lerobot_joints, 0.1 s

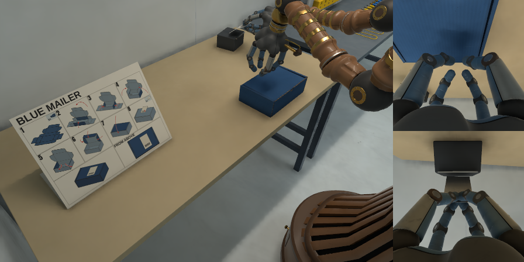R joints -12 28 40 55 50 -33 -123, 953 -280 139, 90 21 -38, 10 75 66, 0, tips 0 -10 176, 9 0 178, 0 10 178, -10 0 178. L joints -29 11 7 99 -6 -99 -24, 627 39 146, 20 0 -98, -70 70 -14, 30, tips 0 25 179, 24 0 179, 0 -25 178, -25 0 179. Torso joints 555. Base. Camera 68 940 748, 53 -51 -68, -70 -72 -1
{"right_j1.pos": -12.4, "right_j2.pos": 28.1, "right_j3.pos": 39.8, "right_j4.pos": 55.0, "right_j5.pos": 50.0, "right_j6.pos": -33.2, "right_j7.pos": -123.0, "right_grip.pos": 0, "right_thumb_x.pos": 0.0, "right_thumb_y.pos": -9.6, "right_thumb_z.pos": 176.3, "right_index_x.pos": 9.1, "right_index_y.pos": 0.4, "right_index_z.pos": 177.9, "right_middle_x.pos": -0.4, "right_middle_y.pos": 10.4, "right_middle_z.pos": 178.1, "right_ring_x.pos": -10.1, "right_ring_y.pos": 0.3, "right_ring_z.pos": 177.5, "left_j1.pos": -28.6, "left_j2.pos": 10.8, "left_j3.pos": 6.9, "left_j4.pos": 99.4, "left_j5.pos": -6.0, "left_j6.pos": -99.0, "left_j7.pos": -23.9, "left_grip.pos": 15, "left_thumb_x.pos": 0.0, "left_thumb_y.pos": 24.9, "left_thumb_z.pos": 178.8, "left_index_x.pos": 24.5, "left_index_y.pos": 0.2, "left_index_z.pos": 178.7, "left_middle_x.pos": 0.0, "left_middle_y.pos": -24.6, "left_middle_z.pos": 178.4, "left_ring_x.pos": -24.9, "left_ring_y.pos": 0.2, "left_ring_z.pos": 178.9, "t1.pos": 555.3, "forward.pos": 0.0, "left.pos": 0.0, "turn_left.pos": 0.0}

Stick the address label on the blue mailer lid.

{"right_j1.pos": -18.4, "right_j2.pos": 23.4, "right_j3.pos": 41.2, "right_j4.pos": 65.9, "right_j5.pos": 43.3, "right_j6.pos": -34.3, "right_j7.pos": -111.3, "right_grip.pos": 0, "right_thumb_x.pos": 0.0, "right_thumb_y.pos": 10.6, "right_thumb_z.pos": 161.8, "right_index_x.pos": -25.4, "right_index_y.pos": 0.3, "right_index_z.pos": 150.2, "right_middle_x.pos": 0.7, "right_middle_y.pos": -22.6, "right_middle_z.pos": 152.1, "right_ring_x.pos": 23.6, "right_ring_y.pos": -0.1, "right_ring_z.pos": 151.0, "left_j1.pos": -27.7, "left_j2.pos": 11.0, "left_j3.pos": 6.6, "left_j4.pos": 99.1, "left_j5.pos": -5.2, "left_j6.pos": -99.3, "left_j7.pos": -29.3, "left_grip.pos": 15, "left_thumb_x.pos": 0.0, "left_thumb_y.pos": 25.0, "left_thumb_z.pos": 178.6, "left_index_x.pos": 24.9, "left_index_y.pos": 0.2, "left_index_z.pos": 178.6, "left_middle_x.pos": 0.0, "left_middle_y.pos": -24.5, "left_middle_z.pos": 178.4, "left_ring_x.pos": -24.7, "left_ring_y.pos": 0.2, "left_ring_z.pos": 178.7, "t1.pos": 555.3, "forward.pos": 0.0, "left.pos": 0.0, "turn_left.pos": 0.0}
